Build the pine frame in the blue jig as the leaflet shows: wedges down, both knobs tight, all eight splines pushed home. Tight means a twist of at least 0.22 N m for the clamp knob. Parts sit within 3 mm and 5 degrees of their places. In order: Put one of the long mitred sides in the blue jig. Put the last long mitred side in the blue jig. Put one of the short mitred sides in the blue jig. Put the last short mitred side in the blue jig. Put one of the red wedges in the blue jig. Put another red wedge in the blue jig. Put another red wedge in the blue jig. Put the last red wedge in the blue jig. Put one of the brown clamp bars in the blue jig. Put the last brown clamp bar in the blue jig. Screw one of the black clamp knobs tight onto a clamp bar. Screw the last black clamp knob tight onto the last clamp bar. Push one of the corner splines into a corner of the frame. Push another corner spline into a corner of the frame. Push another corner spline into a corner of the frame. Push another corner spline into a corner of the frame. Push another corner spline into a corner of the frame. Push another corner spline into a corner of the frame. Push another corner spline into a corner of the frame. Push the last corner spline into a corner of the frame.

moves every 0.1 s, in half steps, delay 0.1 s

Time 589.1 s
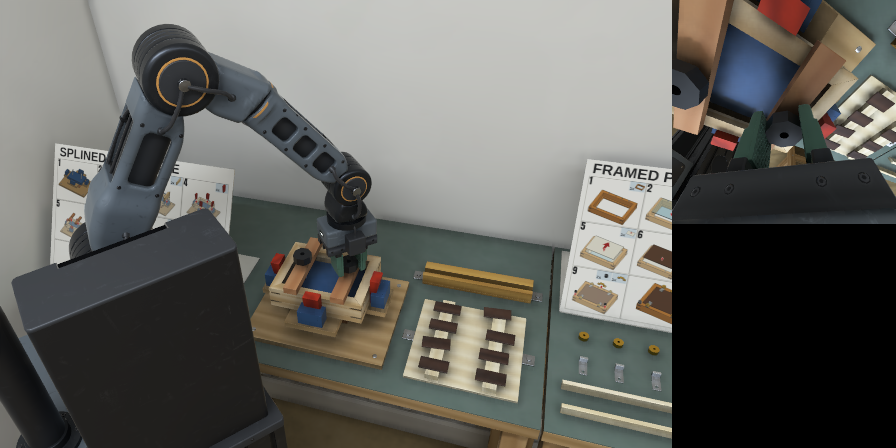C538 R499688462500600500599500516033e445576438

R499500498500620500500
R499500498500620500500
R499500498500620500500
R499500498500620500500
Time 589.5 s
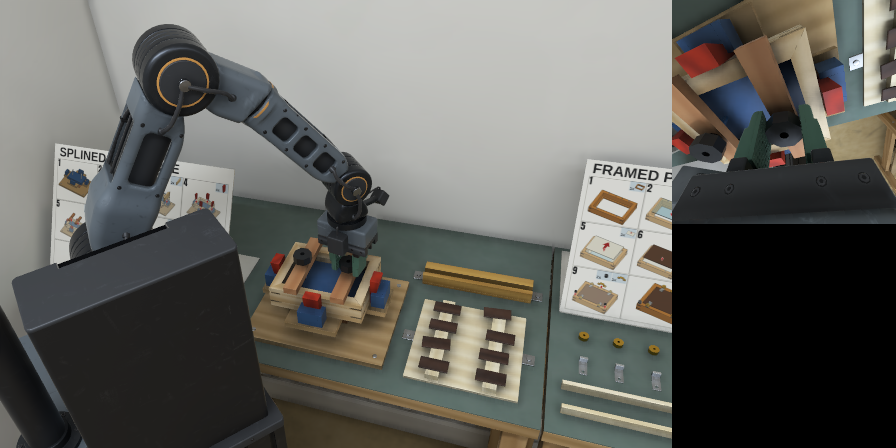C538 R500688462500600500575500434033e445577438

R499500498500620500500
R497500500500620500500
R497500500500620500500
R497500500500618500500
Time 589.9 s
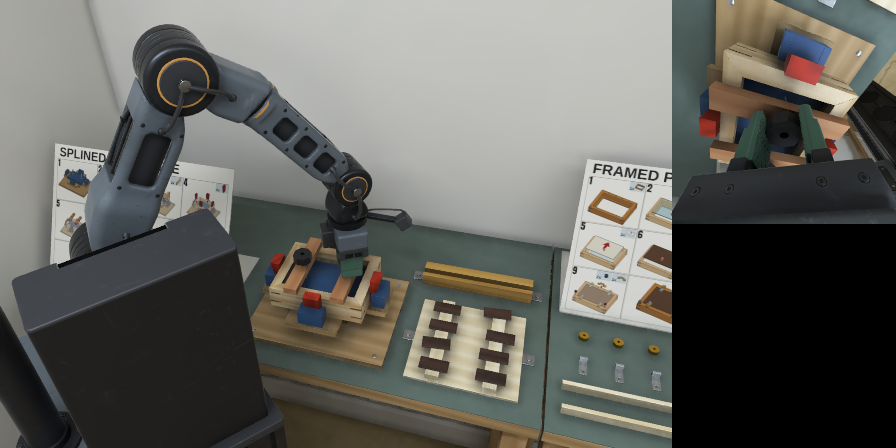C538 R500688461500600500497500400033e446577438

R497500500500618500500
R497500500500620500500
R497500500500620500500
R497500500500620500500
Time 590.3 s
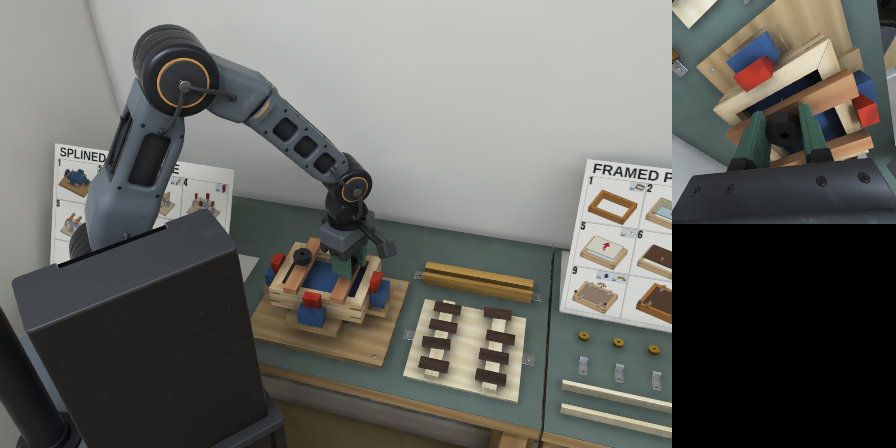C538 R500688461500600499421500438033e446577438

R497500500500620500500
R498500501500620500500
R497500502500620500500
R498500501500618500500
